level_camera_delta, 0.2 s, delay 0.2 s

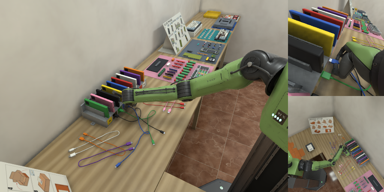R -117 767 843, -32 94 12, 47 5 88, 5, tips 18 33 106, 19 59 108, 7 45 62, -10 44 56. Base. Camera 789, -2 63 78, 100 2 0

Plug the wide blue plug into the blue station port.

R496500502500499500495t501510496i502489494m500500500r500500500 B500500500
